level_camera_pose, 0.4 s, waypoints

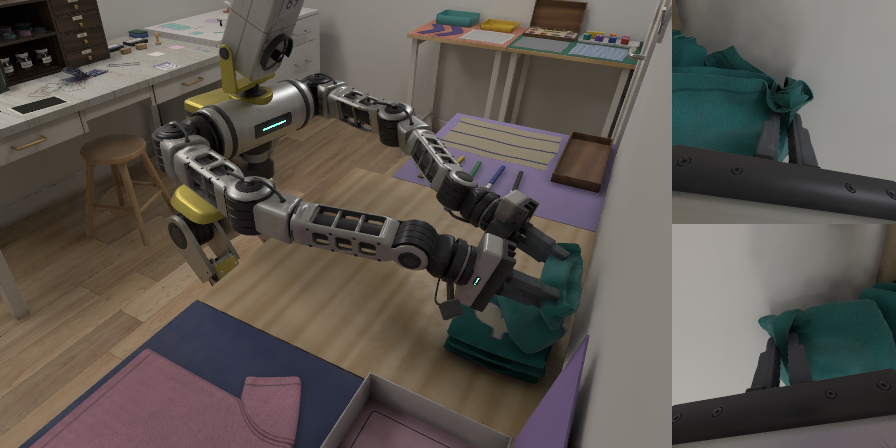R 315 492 539, 93 25 -28, -23 97 12, 10. L 368 494 636, 68 20 -70, 19 -98 -10, 11. Base. Camera 660, 0 56 83, 100 -1 0
R579623385593525472477597512010 L592623409568520430519402490011 B500500500

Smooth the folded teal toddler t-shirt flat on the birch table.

R578623385593525472477597512008 L592623409568520430519402490008
